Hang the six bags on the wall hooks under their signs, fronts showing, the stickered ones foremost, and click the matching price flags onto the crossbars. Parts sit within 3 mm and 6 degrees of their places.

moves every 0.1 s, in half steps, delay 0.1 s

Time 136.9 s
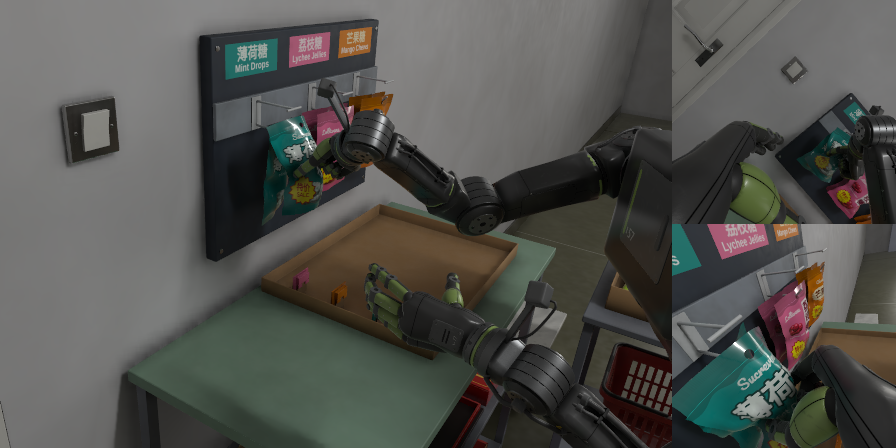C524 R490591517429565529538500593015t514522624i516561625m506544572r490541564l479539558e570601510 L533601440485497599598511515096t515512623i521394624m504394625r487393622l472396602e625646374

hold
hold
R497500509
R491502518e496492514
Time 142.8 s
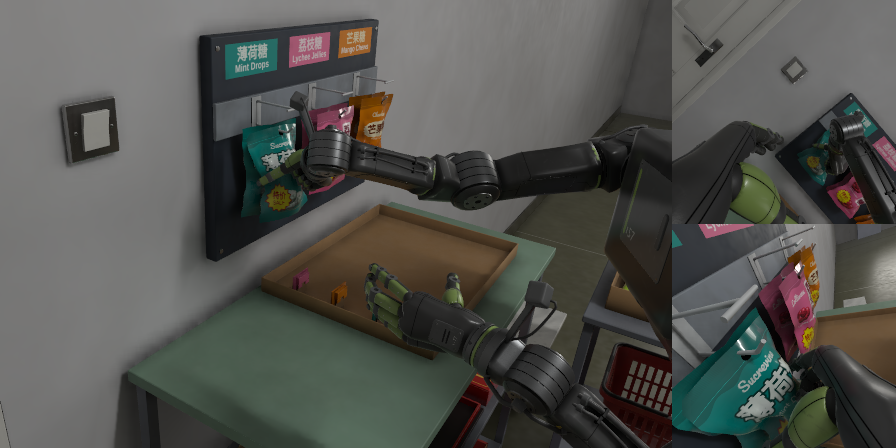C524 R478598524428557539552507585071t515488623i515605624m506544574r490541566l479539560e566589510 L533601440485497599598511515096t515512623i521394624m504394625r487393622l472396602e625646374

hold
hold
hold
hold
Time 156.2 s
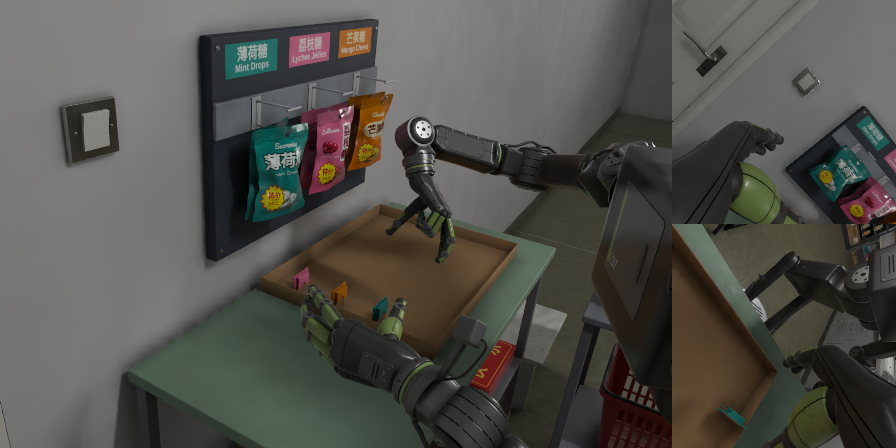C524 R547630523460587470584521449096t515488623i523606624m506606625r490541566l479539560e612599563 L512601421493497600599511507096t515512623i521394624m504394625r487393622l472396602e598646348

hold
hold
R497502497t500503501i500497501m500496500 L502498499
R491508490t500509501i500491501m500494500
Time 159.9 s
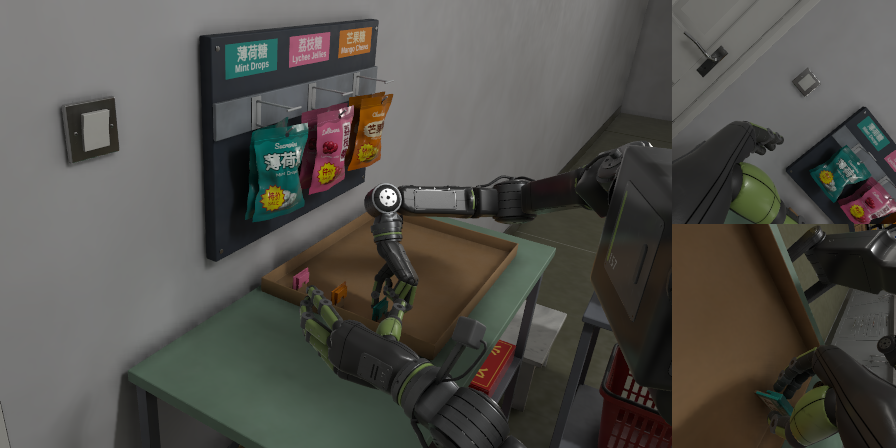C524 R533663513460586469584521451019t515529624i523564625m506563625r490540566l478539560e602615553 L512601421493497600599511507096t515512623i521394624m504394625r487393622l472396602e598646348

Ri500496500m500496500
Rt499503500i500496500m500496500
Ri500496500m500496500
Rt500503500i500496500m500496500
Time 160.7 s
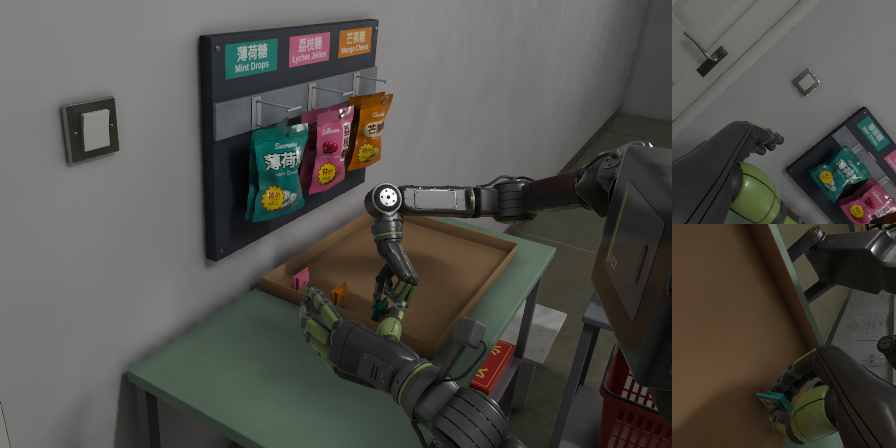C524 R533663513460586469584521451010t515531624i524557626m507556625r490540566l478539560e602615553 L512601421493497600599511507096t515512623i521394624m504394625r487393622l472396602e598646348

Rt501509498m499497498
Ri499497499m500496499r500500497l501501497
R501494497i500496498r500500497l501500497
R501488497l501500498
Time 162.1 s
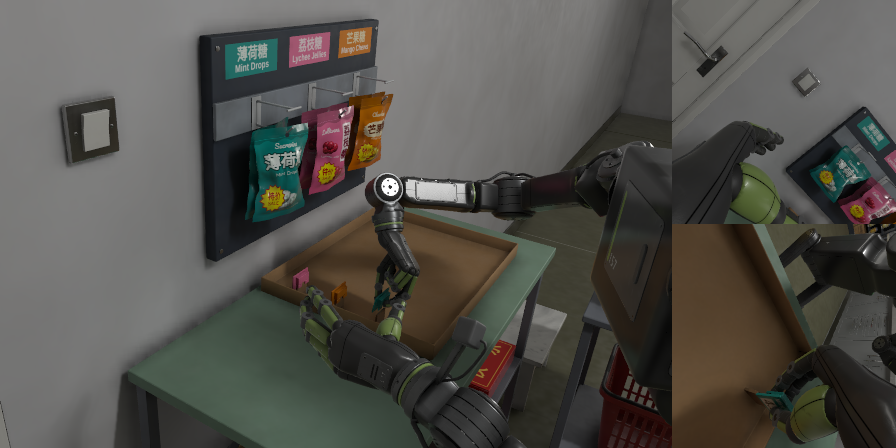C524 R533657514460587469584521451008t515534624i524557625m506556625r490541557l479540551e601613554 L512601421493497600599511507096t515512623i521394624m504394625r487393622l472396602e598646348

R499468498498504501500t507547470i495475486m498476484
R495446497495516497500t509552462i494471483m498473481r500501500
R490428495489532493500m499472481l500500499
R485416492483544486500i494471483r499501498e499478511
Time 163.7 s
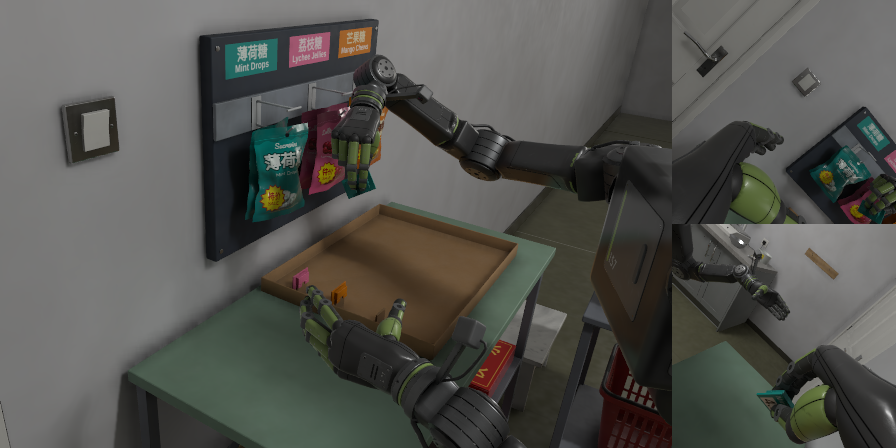C524 R513587504501598479464481409004t515537623i523556625m506556625r490543556l478541551e578583550 L512601421493497600599511507096t515512623i521394624m504394625r487393622l472396602e598646348

R463432497531560480500
R466440500536560487500
R470446503537560492500
R473450506539560496500
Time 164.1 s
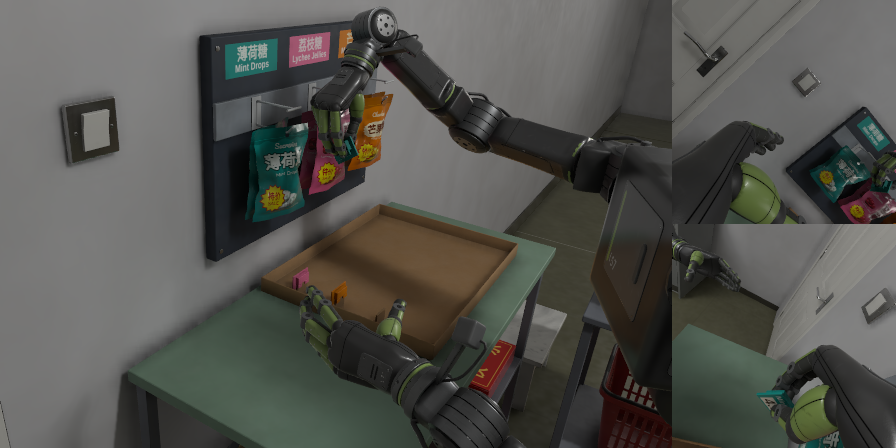C524 R505575505510600498430505429004t515537623i523556625m506556625r490543556l478541551e573570545 L512601421493497600599511507096t515512623i521394624m504394625r487393622l472396602e599646348

R475454508538558501500
R478458509537558505500
R481462512536560508500e487444460
R483466514535562510500
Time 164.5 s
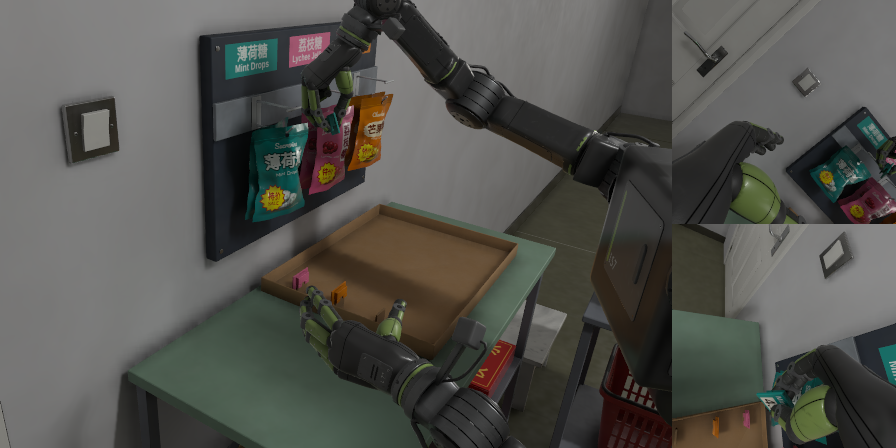C524 R499564508515596523405520477004t515537623i523556625m506556625r490543556l478541551e568553534 L512601421493497600599511507096t515512623i521394624m504394625r487393622l472396602e599646348

R483466514533560513500
R481466514532560515500 L502498499
R480468517528560516500
R474470519523552514500
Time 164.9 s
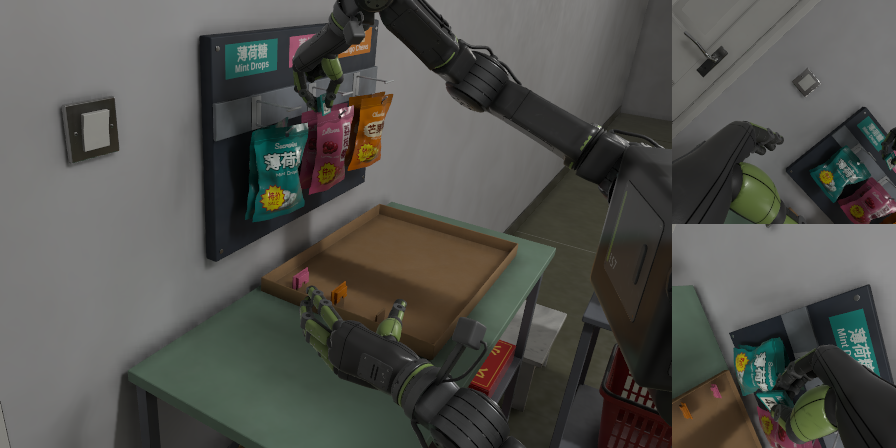C524 R494557511519591538404510526004t515537623i523556625m506556625r490543556l478541551e564545523 L512601421493497600599511507096t515512623i521394624m504394625r487393622l472396602e598646348

R469472522516542510500t509550464m497471480
R465482523508526506500
R464490526503510503500
R470498524
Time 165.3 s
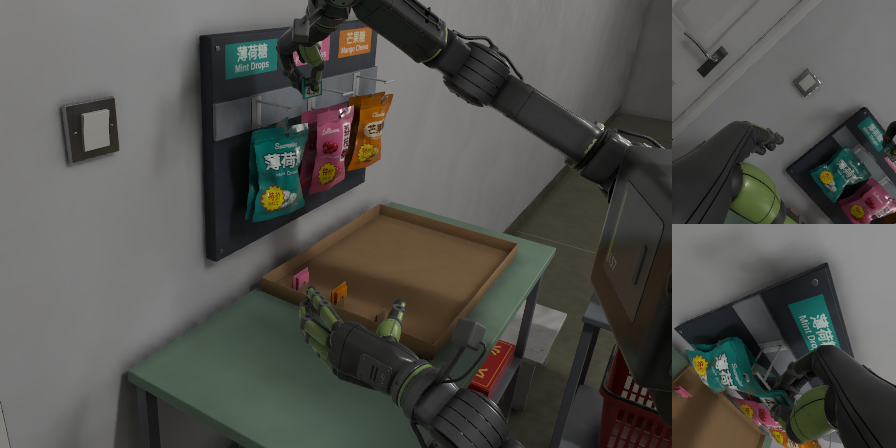C524 R486552516524588540414500552004t515536623i523556625m506556625r490543556l478541551e560541508 L512601421493497600599511507096t515512623i521394624m504394625r487393622l472396602e598646348

R478502517500500500500
R488504510
hold
hold
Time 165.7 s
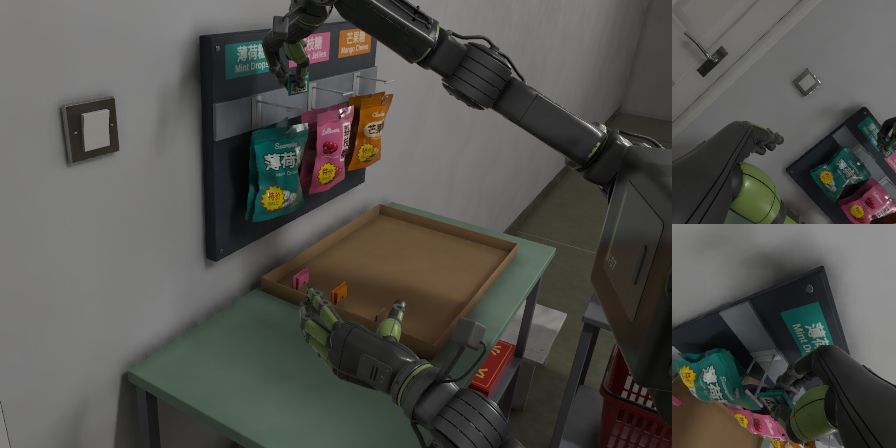C524 R482552519525588540415500553004t515536623i523556625m506556625r490543556l478541551e559540501 L512601421493497600599511507096t515512623i521394624m504394625r487393622l472396602e599646347

hold
hold
hold
R505500503
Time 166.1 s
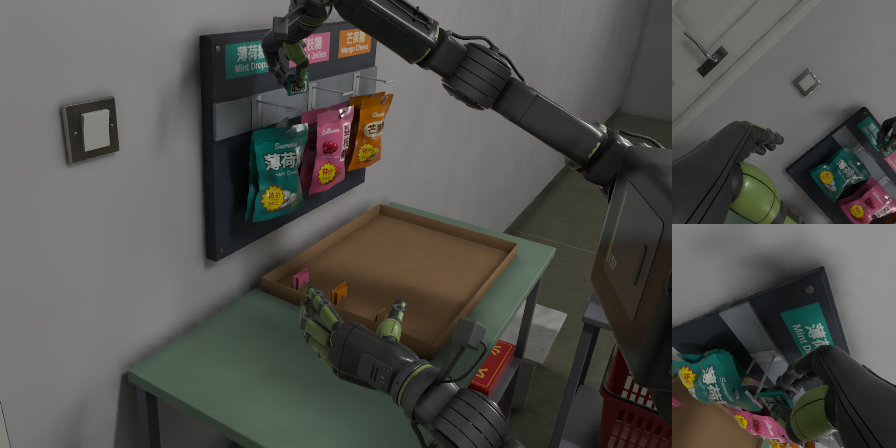C524 R482552519525588540415500552004t515536623i523556625m506556625r490543556l478541551e559541501 L512601421493497600599511507096t515512623i521394624m504394625r487393622l472396602e599646347

hold
hold
hold
R505506503501496502500
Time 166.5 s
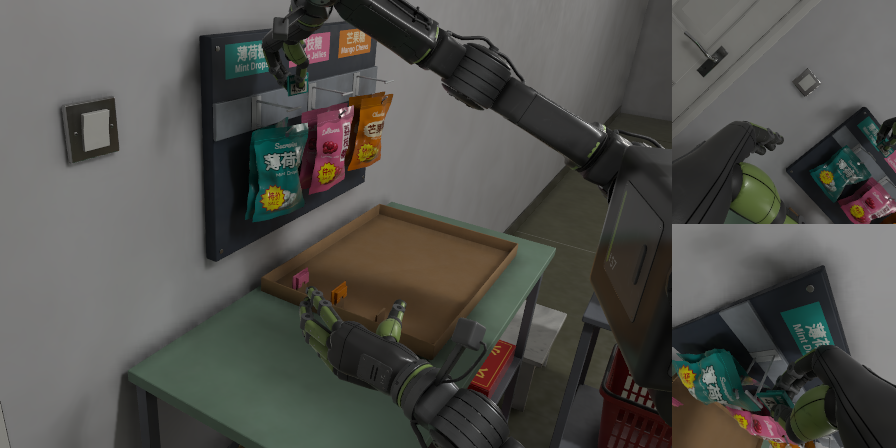C524 R482552519524588540415500552004t515536623i523556625m506556625r490543556l478541551e559541502 L512601421493497600599511507096t515512623i521394624m504394625r487393622l472396602e599646347

R504514505501494504500
R502522508501492504500
R502524508501492504500
R504524505501494502500
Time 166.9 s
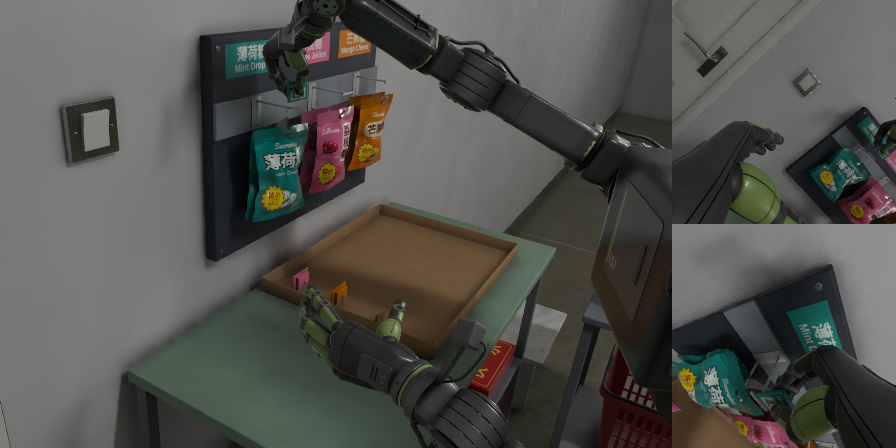C524 R482557520520588542412497547004t515536623i523556625m506556625r490543556l478541551e560545513 L512601421493497600599511507096t515512623i521394624m504394625r487393622l472396602e599646347

R503518503
R503514501
R500510500
R500510500t509549464i494470482m497471479e503502503
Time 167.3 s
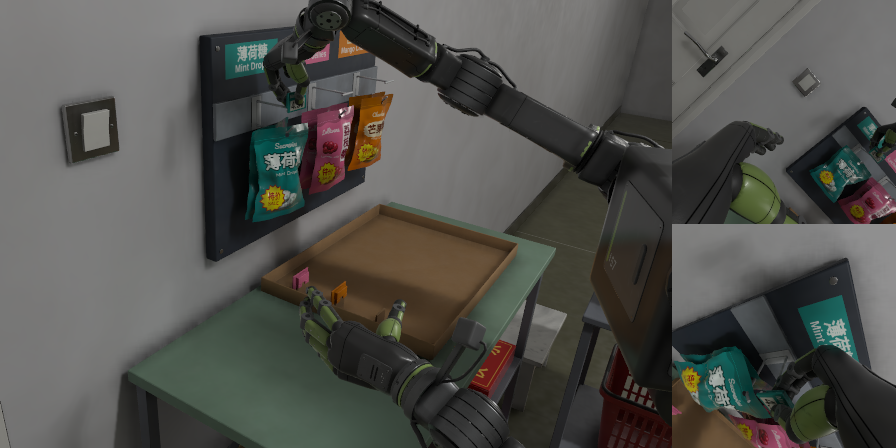C524 R481561521519588543411497546004t515536623i523556625m506556625r490543556l478541551e560547516 L512601421493497600599511507096t515512623i521394624m504394625r487393622l472396602e599646347

R503512501
R503512503
R504510505
R503506503
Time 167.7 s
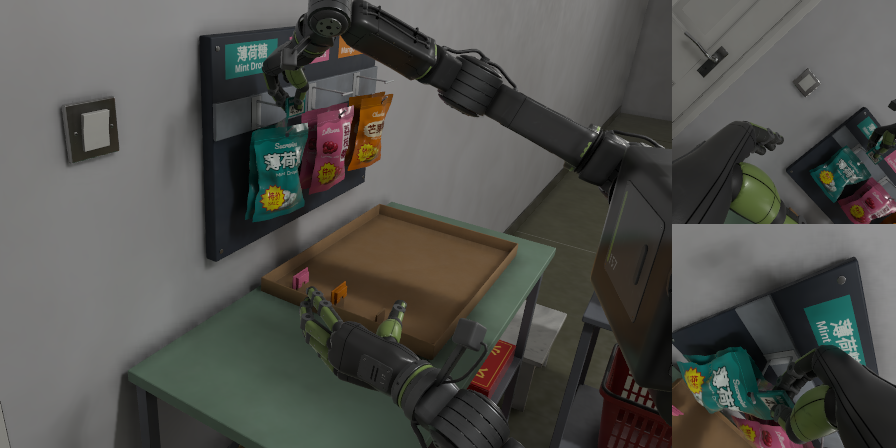C524 R481562520519588543411496546004t515536623i523556625m506556625r490543556l478541551e560548517 L512601421493497600599511507096t515512623i521394624m504394625r487393622l472396602e599646347

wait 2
R504508505
R504514505
R504520507
R505524509
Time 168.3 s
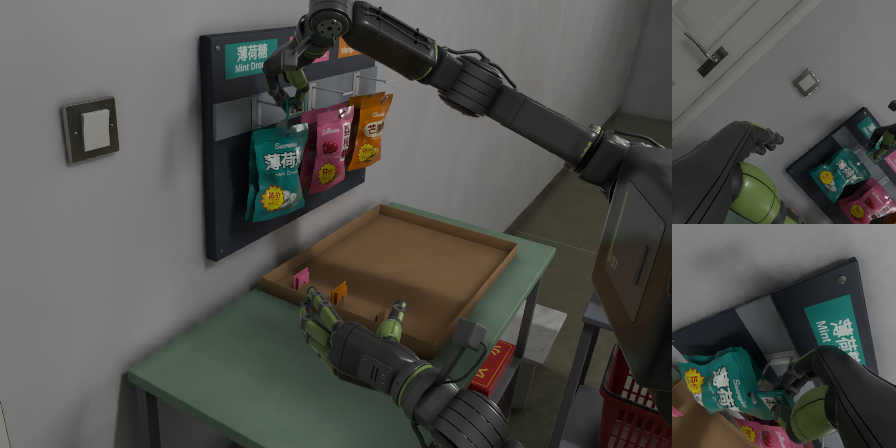C524 R481563520518588543411496546004t514537623i523556625m506556625r490543556l478541551e560548517 L512601421493497600599511507096t515512623i521394624m504394625r487393622l472396602e598646348

R503530510t510550462i494471483m497472481
R504532511
R504534511
R504536511
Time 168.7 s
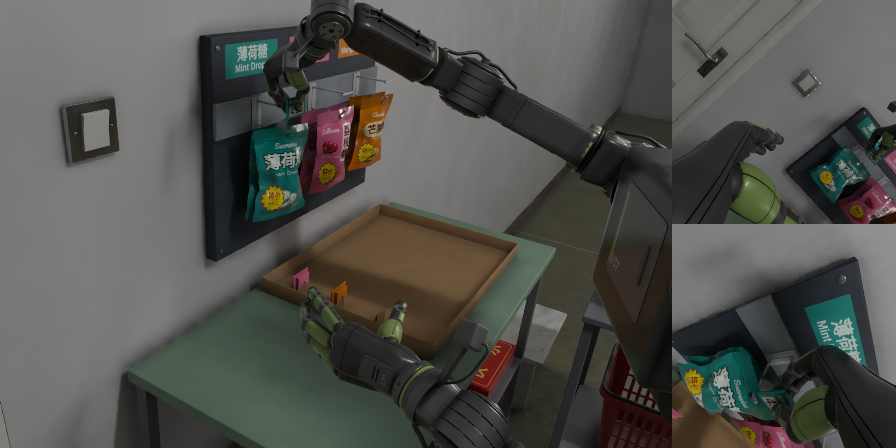C524 R482563520517588543411495546004t514537622i524556625m506556625r490543556l478541551e560549518 L512601420493497600599511507096t515512623i521394624m504394625r487393622l472396602e598646348

hold
hold
R502534512
R502528512
R501522510
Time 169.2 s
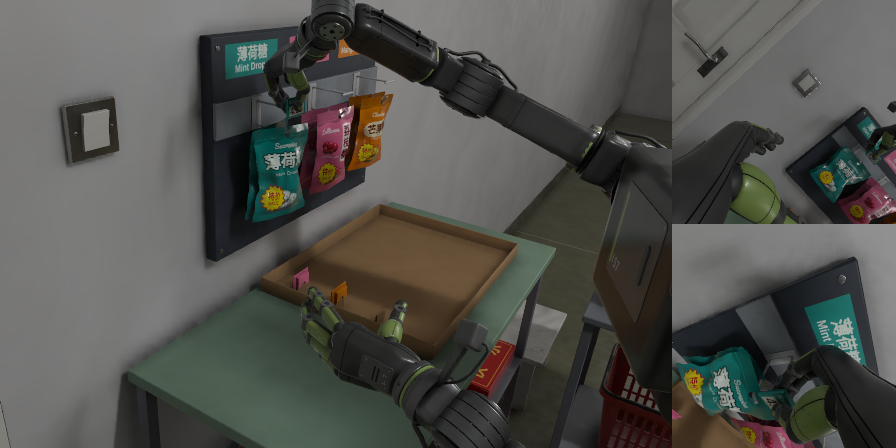C524 R482563520517588544411494546004t514537622i524557625m506556625r490543556l478541551e560549519 L512601421493497600599511507096t515512623i521394624m504394625r487393622l472396602e598646348

R502516508
R502512508
R502506506
R501500504
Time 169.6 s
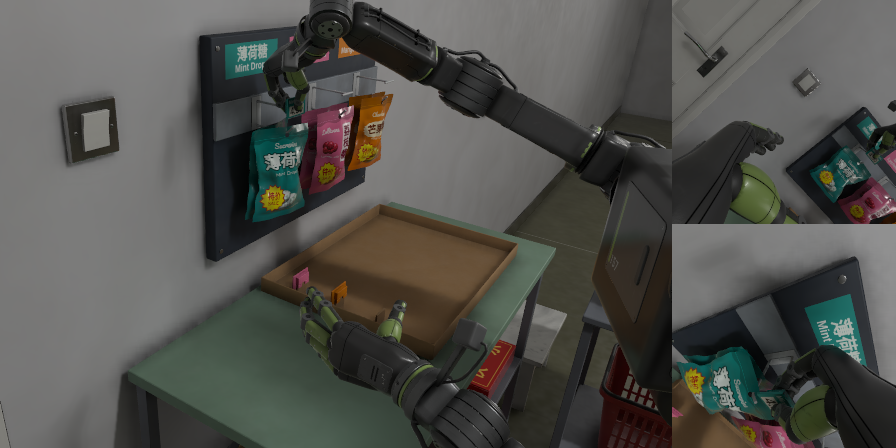C524 R482563520518588543411496546004t515537622i524556625m507556625r490543556l478541551e560548517 L512601421493497600599511507096t515512623i521394624m504394625r487393622l472396602e598646348

R501496504
R503494503
R503494503
hold
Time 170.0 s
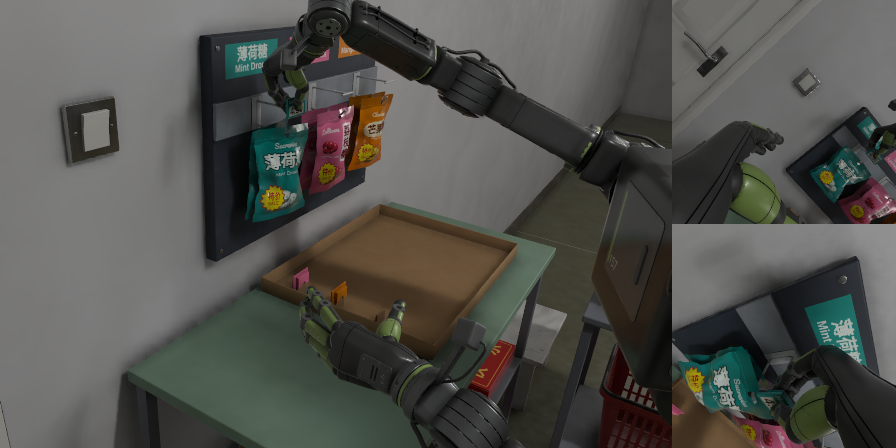C524 R481563520519588543411497546004t515537623i524556625m507556625r490543556l478541551e560548517 L512601421493497600599511507096t515512623i521394624m504394625r487393622l472396602e598646348

hold
R504498501
hold
hold
hold
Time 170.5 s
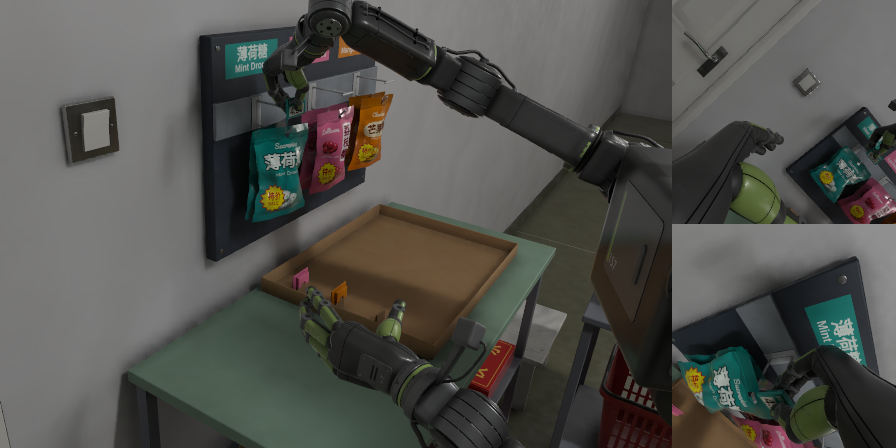C524 R482563520519588543411497546004t515537623i524556625m507556625r490543556l478541551e560548517 L512601421493497600599511507096t515512623i521394624m504394625r487393622l472396602e598646347

Rt505535482i496482492m498482490
Rt501506498i499497499m500496499
R503498501t500498500i500502500m500501500
Rt500497500i500504500m500503500
Rt500494500i500507500m500507500r500499501l500499501
Rt500494501i500507500m499508500r500500503l500499504
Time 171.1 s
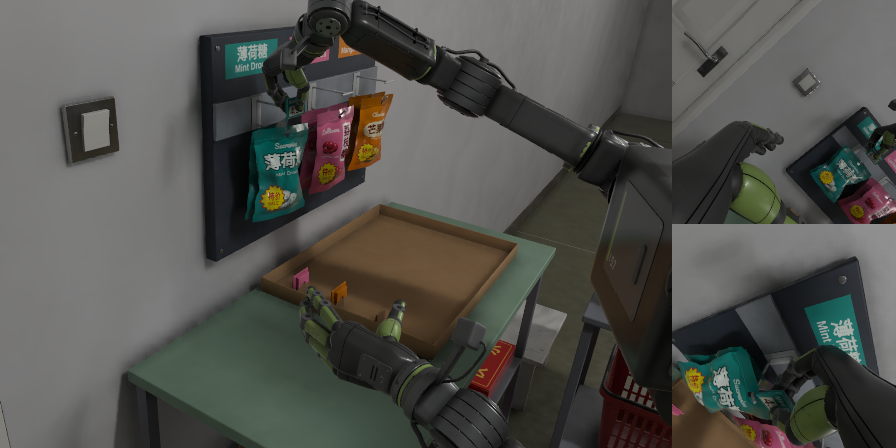C524 R481563520519588543411497546010t515533623i524559625m507558625r490543556l478541551e560548517 L512601421493497600599511507096t515512623i521394624m504394625r487393622l472396602e599646347

Rt500496501i500503500m499505500r500499504l500499503
Rr500499503l501499506
Rr500497504
Rt500501500r500498504l501499504
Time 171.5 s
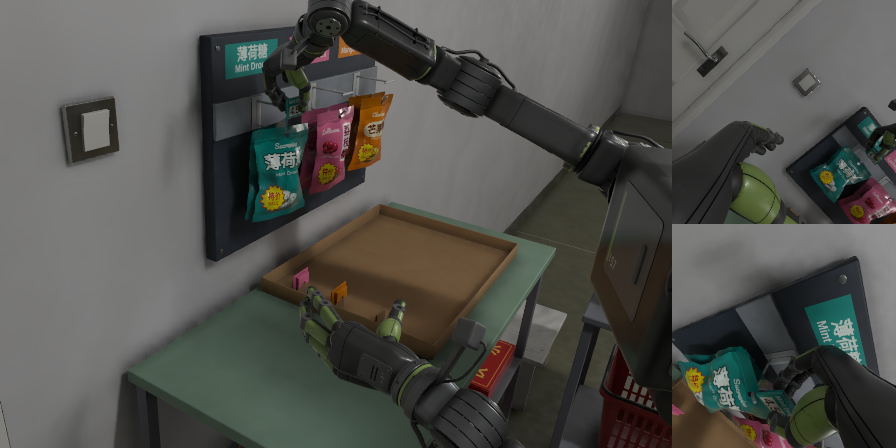C524 R481563520519588543411497546021t515528624i524564625m506565625r490542560l478540555e560548517 L512601421493497600599511507096t515512623i521394624m504394625r487393622l472396602e599646347

Rr500498503
Rr500500502
Rr500500502
hold
Rr500501501
R504496501r500501501
hold
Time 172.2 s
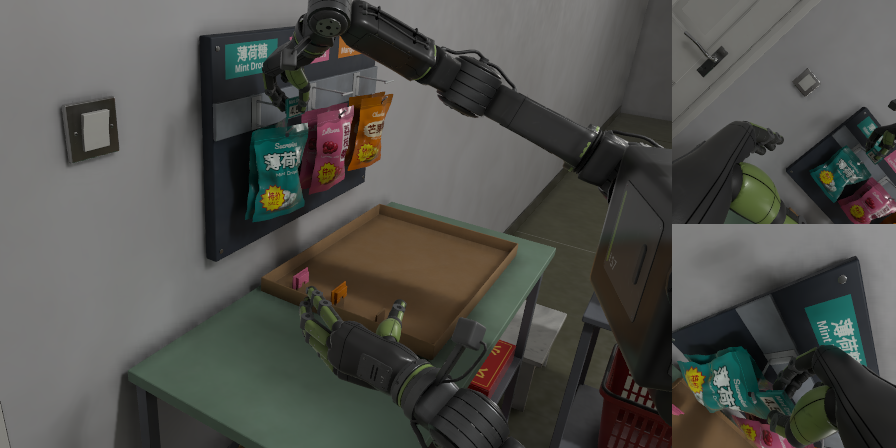C524 R481563520519588543411497546020t515529624i524564625m506565625r490540565l479539559e560548517 L512601421493497600599511507096t515512623i521394624m504394625r487393622l472396602e599646347

hold
hold
R500492500t500498500i500502500m500501500
R499486498t500496500i500504500m500503500
R500476494
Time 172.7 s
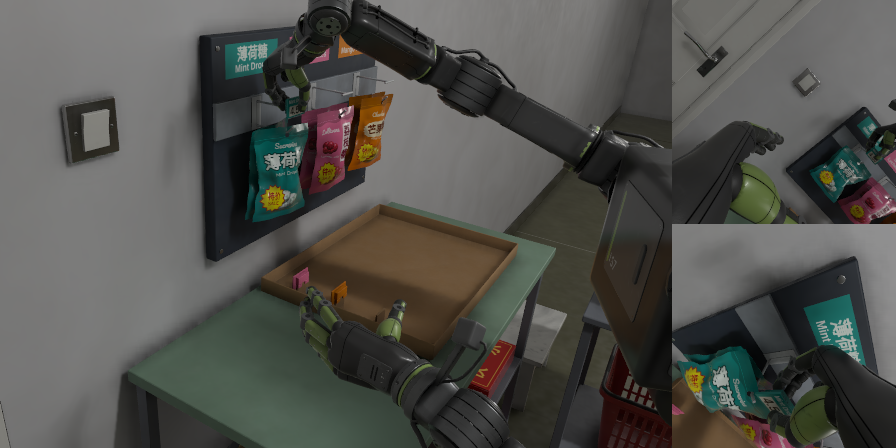C524 R481562520519588543411497546022t515528624i524565625m506566625r490540566l479539559e560547515 L512601421493497600599511507096t515512623i521394624m504394625r487393622l472396602e599646347

R505466490
R519462479
R534466468
R549478462501496502500
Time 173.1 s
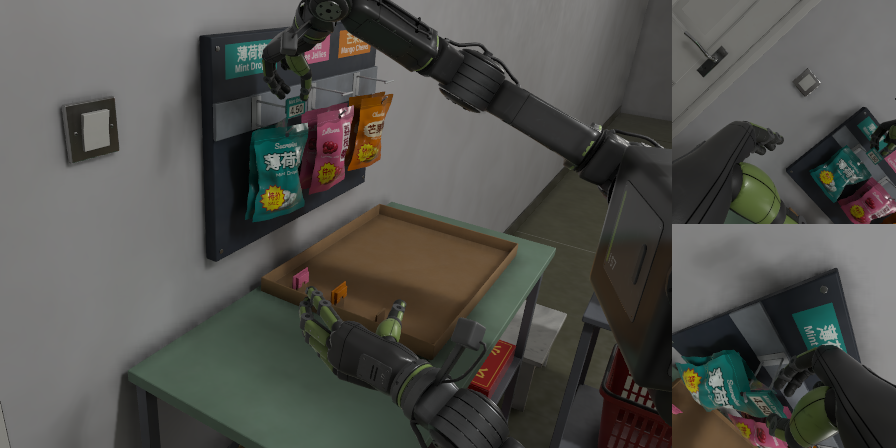C524 R483555517519588543411497546027t515525624i524568625m506568625r490540566l479539559e561543513 L512601421493497600599511507096t515512623i521394624m504394625r487393622l472396602e599646347

R559494461500492500500
R552512465501478497500e522500552
R538526467505462494500e530494556
R526540477505446490500e531502559
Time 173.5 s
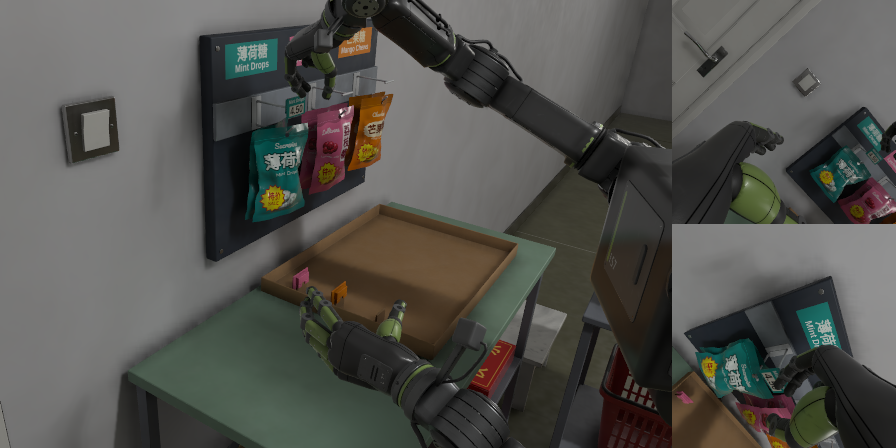C524 R493554509515588545408496538027t515525624i524568625m506568625r490540566l479539559e564543521 L512601421493497600599511507096t515512623i521394624m504394625r487393622l472396602e599646347

R518546484503436484500e527520559
R514548491502432480500
R511546495502432480500
R509546495498432482500
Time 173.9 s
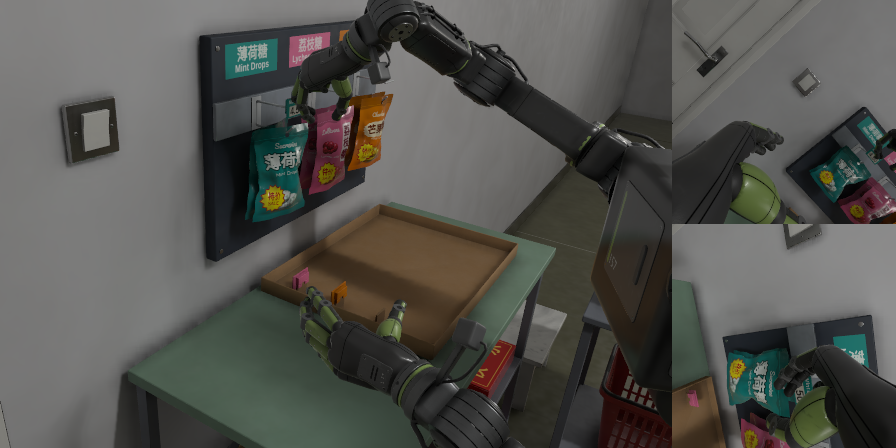C524 R497565505500585553401508487027t515525624i524568625m506568625r490540566l479539559e571549536 L512601421493497600599511507096t515512623i521394624m504394625r487393622l472396602e598646347

R509546495496434480500
R510546497496434480500
R510546499497432482500
R514548504500432487500
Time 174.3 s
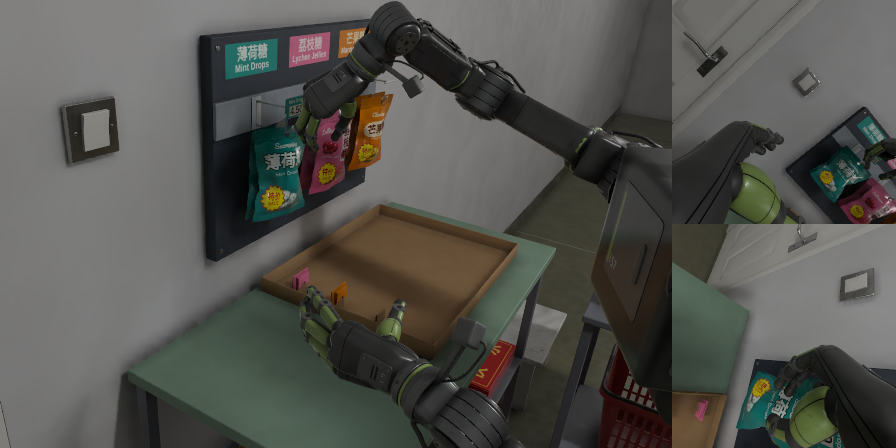C524 R498574504488587549418519446027t515525624i524568625m506568625r490540566l479539559e574556542 L512601421493497600599511507096t515512623i521394624m504394625r487393622l472396602e598646347

R519550513504432492500
R522554518506430498500
R521558521506432500500
R519566528508438500500
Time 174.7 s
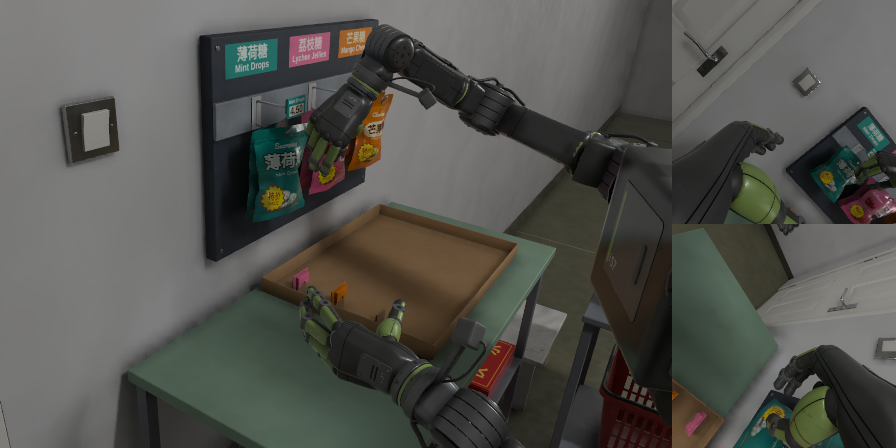C524 R501587507468587538463526411027t515525624i524568625m506568625r490540566l479539559e580568551 L512601421493497600599511507096t515512623i521394624m504394625r487393622l472396602e598646347

R515576533510444497500
R509582537513450496500
R508586537516454497500
R510588532515456500500
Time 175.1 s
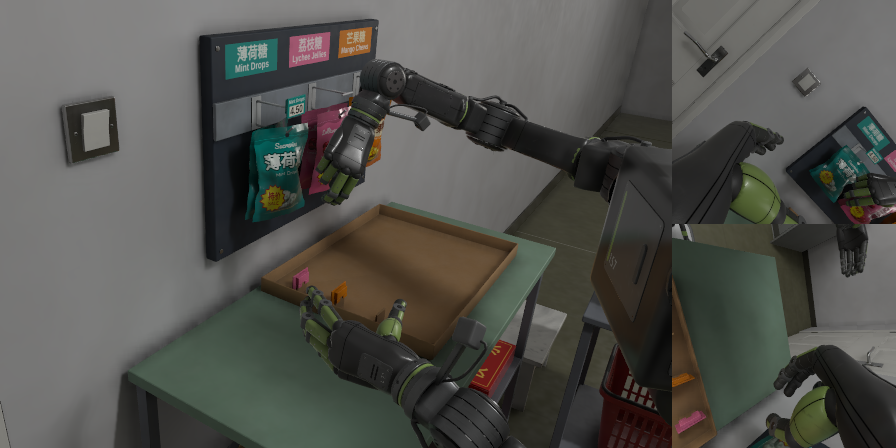C524 R503604514455585529502533406027t515525624i524568625m506568625r490540566l479539559e585577555 L512601421493497600599511507096t515512623i521394624m504394625r487393622l472396602e598646347

R510588526511456503500e518528511
R513580523505454503500
R516570524499450503500
R518566524497448503500
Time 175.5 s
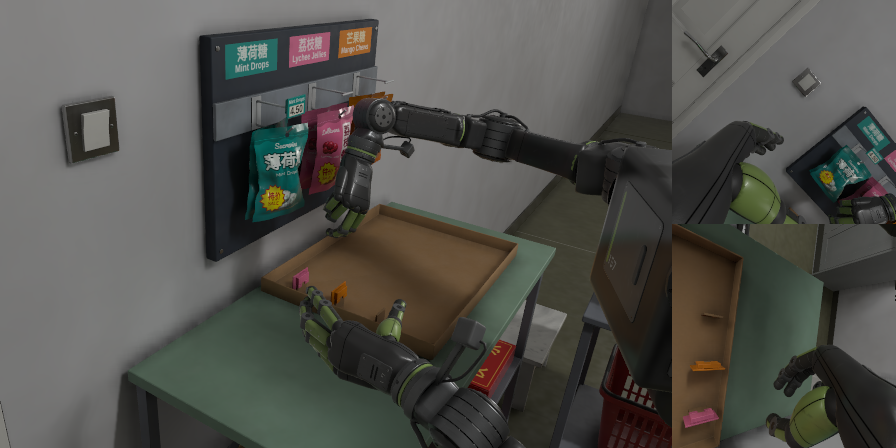C524 R505621519447583519529539412027t515525624i524568625m506568625r490540566l479539559e588582557 L512601421493497600599511507096t515512623i521394624m504394625r487393622l472396602e598647348

R517564522495446506500
R519564521497444505500
R520564523501444504500
R518564524503448501500
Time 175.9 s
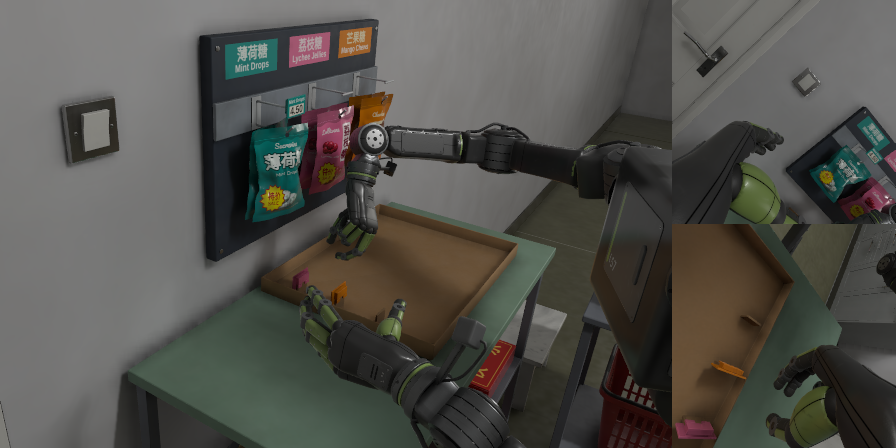C524 R509638523442581491563538433027t515525624i524568625m506568625r490540566l479539559e591590558 L512601421493497600599511507096t515512623i521394624m504394625r487393622l472396602e598647348

R515560522504458499500
R509548514505476496500
R504534505503490497500
R502518499
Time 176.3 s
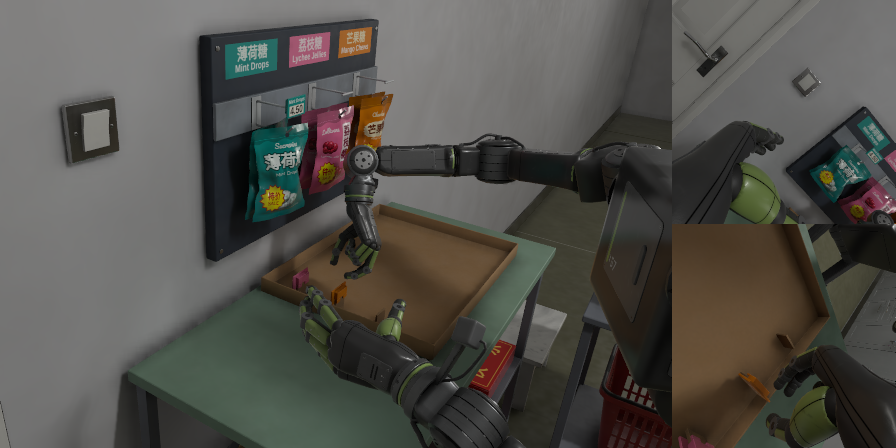C524 R511650527447582478579538452027t515525624i524568625m506568625r490540566l479539559e589594555 L512601421493497600599511507096t515512623i521394624m504394625r487393622l472396602e598647348

hold
hold
hold
hold
hold
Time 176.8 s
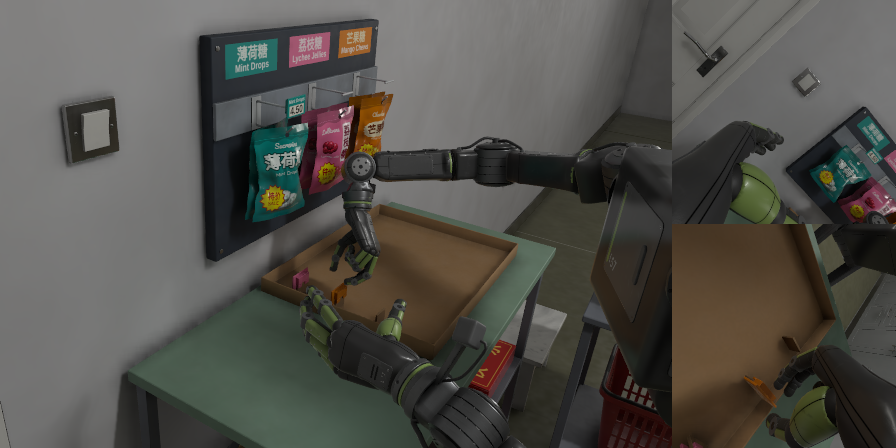C524 R511652527447582478579538452027t515525624i524568625m506568625r490540566l479539559e589594555 L512601421493497600599511507096t515512623i521394624m504394625r487393622l472396602e598647348

R499496498
hold
R501496497
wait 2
R503508497501498502500e500496500
